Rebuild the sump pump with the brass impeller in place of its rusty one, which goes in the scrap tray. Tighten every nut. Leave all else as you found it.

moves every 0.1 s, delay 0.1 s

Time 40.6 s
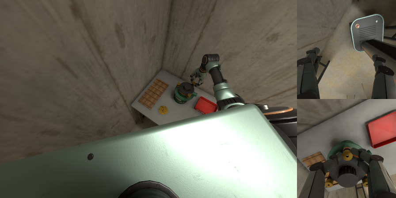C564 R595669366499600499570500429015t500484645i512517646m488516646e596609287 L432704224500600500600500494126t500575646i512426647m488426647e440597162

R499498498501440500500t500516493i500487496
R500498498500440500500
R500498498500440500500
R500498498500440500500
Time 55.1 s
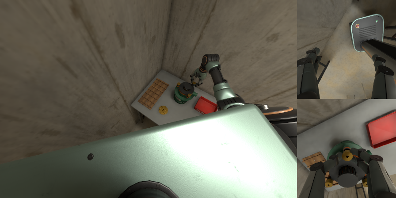C564 R595669366499600499570500429015t500484645i512517647m488515646e596609287 L432704224500600500600500494126t500575646i512426647m488426647e440597162

R499498498501440500500
R500498498500440500500
R500498498500440500500
R500498498500439500500
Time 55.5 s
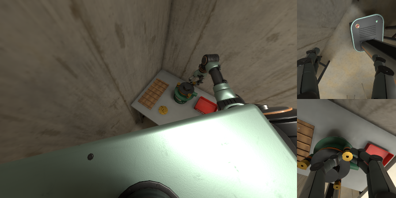C564 R595669366500600499600500504015t500484645i512517647m488515646e596609287 L432704224500600500600500494126t500575646i512426647m488426647e440597162

R500498498500439500500
R500499499500440500500
R500499499500439500500
R500498499500439500500
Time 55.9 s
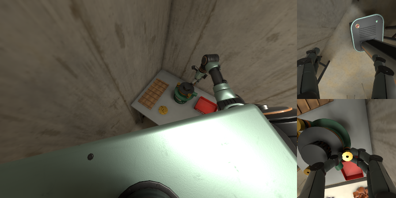C564 R595669366500600499563500578015t500484645i512517647m488515646e596609286 L432704224500600500600500494126t500575646i512426647m488426647e440597162

R500498499500440500500
R500499499500439501500
R500499499500441501500
R500498499500440500500
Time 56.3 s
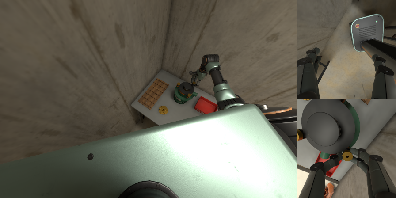C564 R596669365500600500484500599015t500484645i512517647m488515646e596609286 L432704224500600500600500494126t500575646i512426647m488426647e440597162

R500498500500439500500
R500499500500439500500
R499498500500440500500
R499498499500439500500
